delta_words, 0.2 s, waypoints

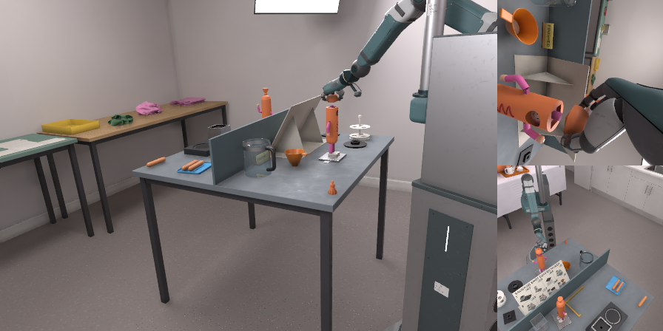R 372 243 1672, 18 63 76, -97 0 23, 32, tips 16 15 124, 16 79 125, 6 45 63. Base. Camera 536, -2 31 95, 100 7 0

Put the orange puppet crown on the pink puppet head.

R left 1 down 11 ccw 1 close 15t502527494i502473494m500500500 B500500500
